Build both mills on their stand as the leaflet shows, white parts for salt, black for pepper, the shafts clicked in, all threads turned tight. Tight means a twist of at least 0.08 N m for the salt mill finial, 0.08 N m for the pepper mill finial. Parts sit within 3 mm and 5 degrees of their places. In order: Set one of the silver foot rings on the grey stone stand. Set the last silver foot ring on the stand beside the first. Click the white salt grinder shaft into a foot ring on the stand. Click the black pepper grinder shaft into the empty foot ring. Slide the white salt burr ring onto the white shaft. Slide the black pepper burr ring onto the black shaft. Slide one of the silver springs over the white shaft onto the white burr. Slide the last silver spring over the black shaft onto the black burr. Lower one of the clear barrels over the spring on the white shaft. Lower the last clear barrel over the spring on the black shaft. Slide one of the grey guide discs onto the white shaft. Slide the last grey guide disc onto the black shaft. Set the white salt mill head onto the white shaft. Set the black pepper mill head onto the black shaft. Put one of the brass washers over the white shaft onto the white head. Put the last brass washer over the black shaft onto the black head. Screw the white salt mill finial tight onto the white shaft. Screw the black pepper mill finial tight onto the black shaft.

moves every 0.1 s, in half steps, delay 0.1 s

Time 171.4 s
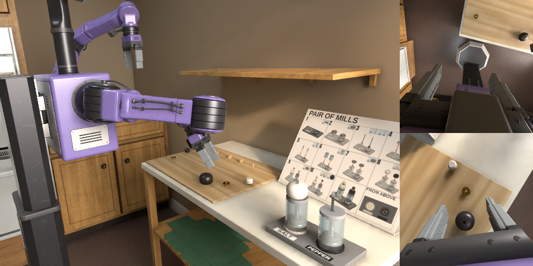C514 R505599513547587485470499405074e503535440 L430507574500600500559500419094e356476604

R478538521501508496500
R490522507
hold
R498502499500500500500
hold
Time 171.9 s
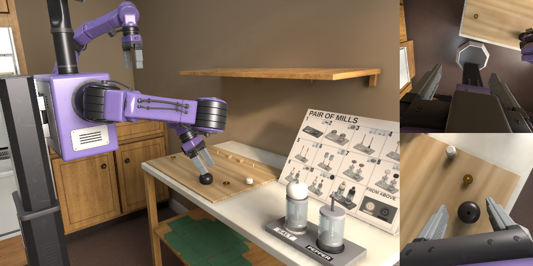C514 R503603514547586483467500406074e504537446 L430507574500600500559500419094e356476604

hold
R499512502
R499526502
R497540500e496526502
R498546499
R498542499
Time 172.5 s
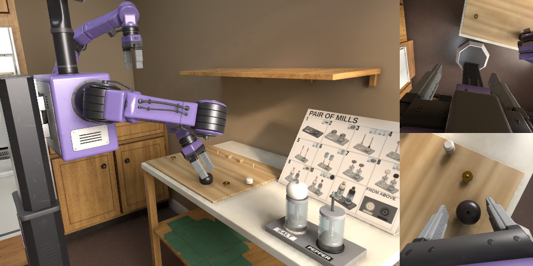C514 R503610514547587483467500406074e503541447 L430507574500600500559500419094e356476604

R500530500
R500516500
hold
hold
hold
R500500500500500500466
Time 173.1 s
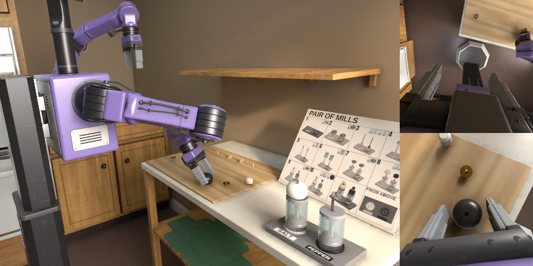C514 R503613514547586483467500406074e503543447 L430507574500600500559500419094e356476604

hold
hold
hold
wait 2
R501480498
R505460493
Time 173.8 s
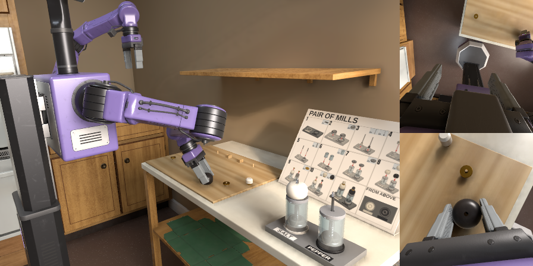C514 R503612514547587483467500406052e503542447 L430507574500600500559500419094e356476604

R521442471e501472454
R538440443500504500500e494470425
R555444419500506500500e484468401
R566452407500506500500e474468391
R572458401498506499500e464474391
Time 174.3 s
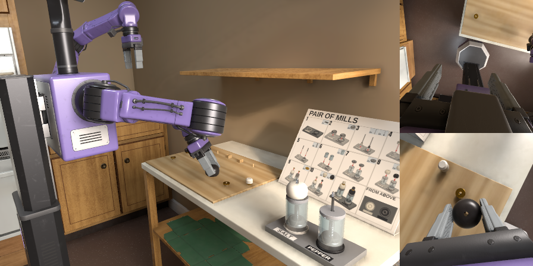C514 R512599501547587483465501406052e501535430 L430507574500600500559500419094e356476605

R573462400498508499500e456478396
R572460401498508499500
R572458401498508499500
R572456401498508496500
R572454401498508496500
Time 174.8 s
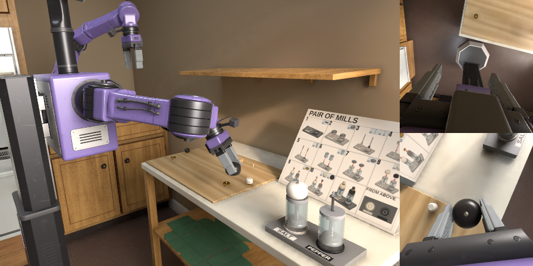C514 R529590479546586480460500408052e490529408 L430507574500600500559500419094e356476605

R571452403500508497500
R570448405500508497500
R567446405
R565446404497506498500
R565448404
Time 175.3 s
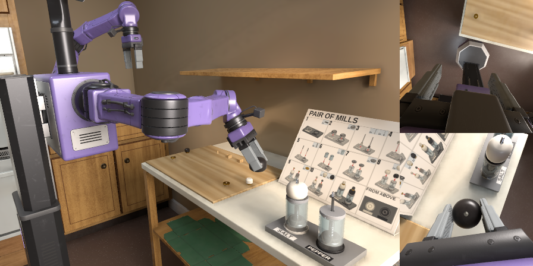C514 R545578456547585477455500411052e478526396 L430507574500600500559500419094e356476605

R565450401498504499500
R563454400
R561456396
R561462393
R562468392500500500500
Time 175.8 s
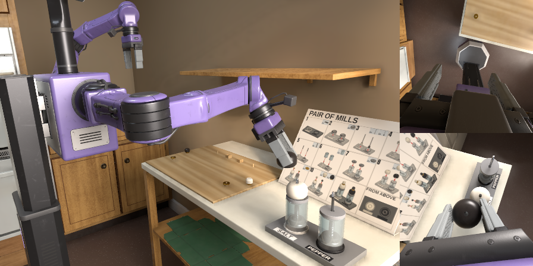C514 R559568433546585476454500411052e471526391 L430507574500600500559500419094e356476605

R562478392502498501500
R559490392
R553510400502498501500
R544528416500498500500
R529536445500498500500
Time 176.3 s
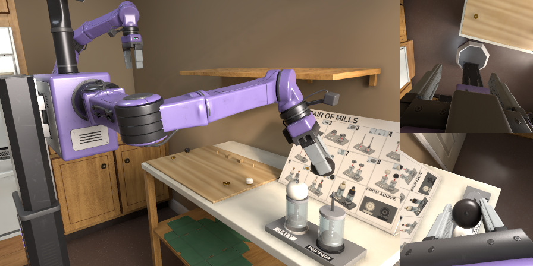C514 R572568409545587478455500411052e470527390 L430507574500600500559500419094e356476605

R515536472
R506524492
hold
hold
hold
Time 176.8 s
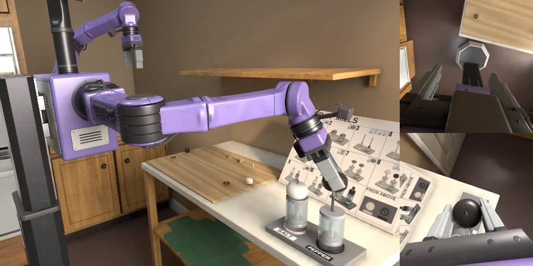C514 R574573405545586478455500411052e470527390 L430507574500600500559500419094e356476605

hold
R500506500
R500512500
R500520500
R500520500
R500514500
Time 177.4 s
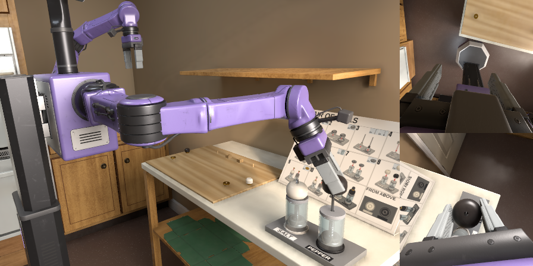C514 R575576405545586478455500411052e470527391 L430507574500600500559500419094e356476605

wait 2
R500500500
hold
R500502500
R500512500
R500526500
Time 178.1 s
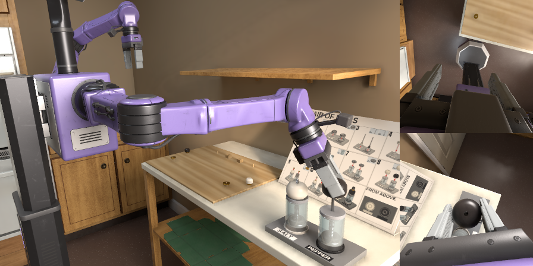C514 R574577405545586478455500411052e470527391 L430507574500600500559500419094e356476605

R500540500
R500548500
R500542500
R500532500
R500518500
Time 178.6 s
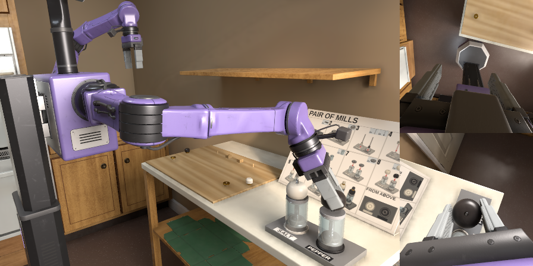C514 R574585405545586478455500411052e471527391 L430507574500600500559500419094e356476605

hold
hold
hold
hold
R500500500500500500514
hold
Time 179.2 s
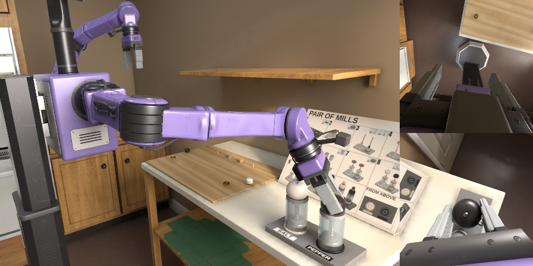C514 R574587405545586477455500411066e471528391 L430507574500600500559500419094e356476605

hold
R500500500
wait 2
R500478500
R499456502
R492438511502498501500e493490495 Le500502500
R480434528502496501500
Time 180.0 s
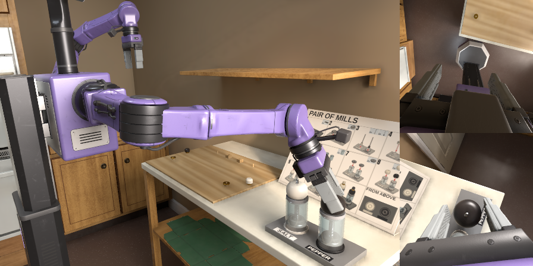C514 R574582405545586478455500411066e470527390 L431507574500600500559500419094e356476605

R458448559502492504500
R441464588501488506500
R428484606503486507500
R425496613501486508500
R424506615503486510500
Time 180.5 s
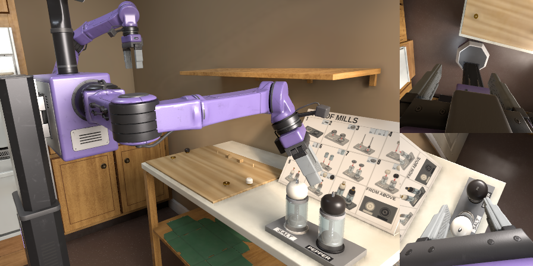C514 R561573424544588483464500407066e467526388 L430507574500600500559500419094e356476605

R425510616505484511500
R425514616505484511500
R425518616504484512500
R427520617504486512500
R429524619502486514500
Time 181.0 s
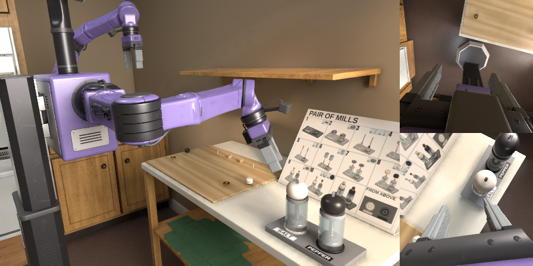C514 R546575448539591490474500403066e471526391 L430507574500600500559500419094e356476605

R429526619502486514500
R430526617502488514500
R433526616504488515500
R433528616504490515500
R435530616504492515500
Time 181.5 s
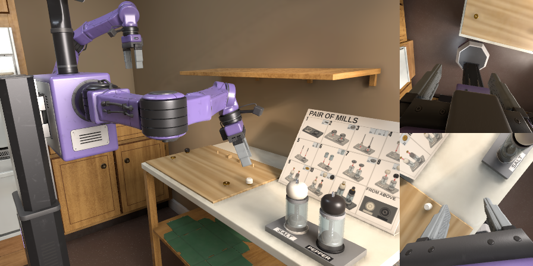C514 R529582478529596495484500401066e484527402 L430507574500600500559500419094e356476605

R435530616502494514500e564510582
R437528617502496514500e563514591
R437528617502500514500e558518598
R437526617504502515500
R437524617502504514500
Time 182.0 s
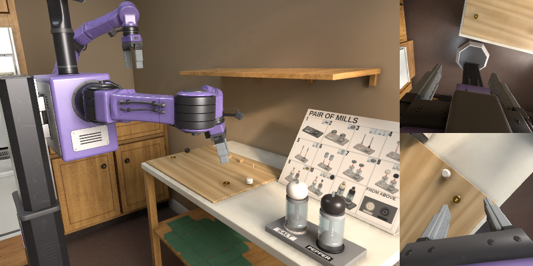C514 R515588502519598497487499401066e499529423 L430507574500600500559500419094e356476605

R435522616504506512500
R437520617502508511500e527514617
R435518616503510510500
R434516618503510510500
R433516616504512508500e500506618
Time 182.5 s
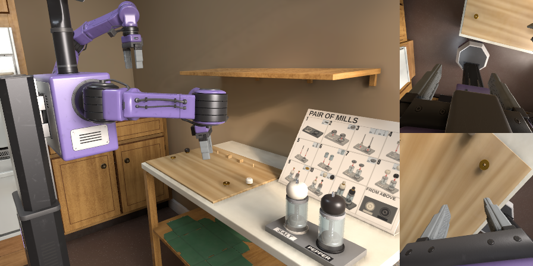C514 R499593532509600497480499402066e505531451 L430507574500600500559500419094e356476605

R433514616504514508500e490512618
R433514616504514508500e480516618
R432512614503514507500e471512617
R432512614504514505500e463512611
R432512614505516503500e454508610
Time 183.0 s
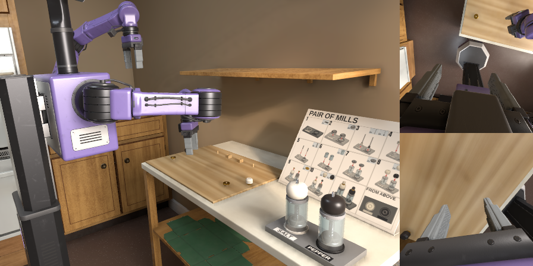C514 R485597556503600497471499404066e500534478 L430507574500600500559500419094e356476605

R429514614505516503500e444512607
R430516612503516502500e433510605
R435518606503514502500e428514596
R441522593503512502500e427514583
R457524568504510501500e442516557
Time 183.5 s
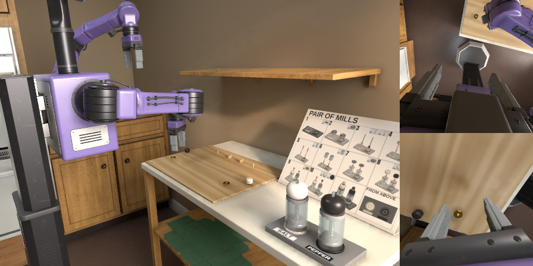C514 R469600581500600498459499409066e484536502 L430507574500600500559500419094e356476605

R474524543
R491518520
hold
hold
R503500500500500500500
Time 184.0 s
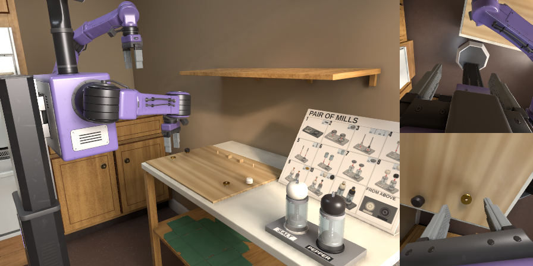C514 R463604589500600500456500410066e479538507 L430507574500600500559500419094e356476605

hold
hold
R502512501500500500480
R501526498
R501540498
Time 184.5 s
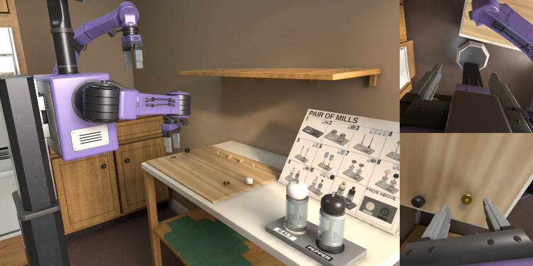C514 R464606589500600500456500410046e478539507 L430507574500600500559500419094e356476605

R501546498
R500542500
R500530500
R500516500
hold
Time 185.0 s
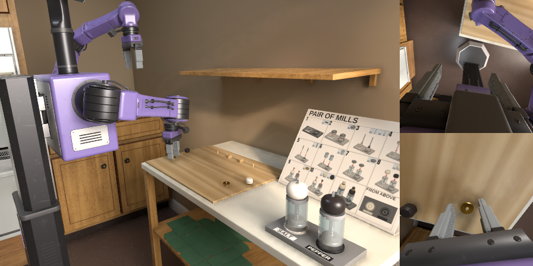C514 R464614589500600500456500410046e477543508 L430507574500600500559500419094e356476605

hold
hold
R500500500500500500466
hold
hold
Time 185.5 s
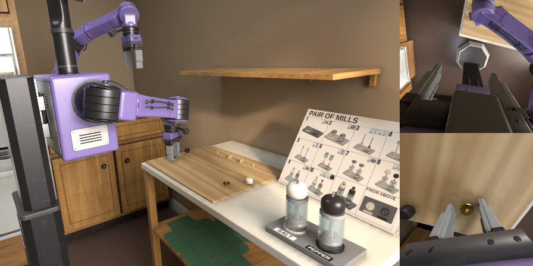C514 R464615589500600500456500410025e477543508 L430507574500600500559500419094e356476605

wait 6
R498500499
Re501506496
hold
hold
hold
